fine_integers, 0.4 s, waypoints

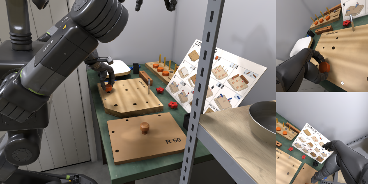R 492 -78 433, 0 0 -100, 100 0 0, 96, tips 15 -12 123, 21 106 124, 4 106 125, -13 107 122, -28 104 102. L 337 104 68, 0 0 -100, -70 -71 0, 33, tips 15 -23 124, 24 -70 126, 6 -71 126, -10 -43 56, -22 -42 51. Base. Camera 219 -761 492, 27 84 -47, 95 -30 1
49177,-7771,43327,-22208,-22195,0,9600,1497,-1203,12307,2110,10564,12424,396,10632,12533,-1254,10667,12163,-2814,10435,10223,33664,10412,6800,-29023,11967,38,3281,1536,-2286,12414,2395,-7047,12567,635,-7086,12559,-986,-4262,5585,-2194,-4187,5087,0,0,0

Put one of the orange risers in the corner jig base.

49197,-7755,43307,-22202,-22204,18,9600,1492,-1200,12307,2112,10562,12425,393,10631,12533,-1256,10665,12164,-2816,10434,10224,33748,10626,6794,-29022,11968,52,1819,1647,-3734,12098,2268,-6146,12365,633,-6470,12398,-1001,-4231,5634,-2159,-4194,5102,-2,-44,-5
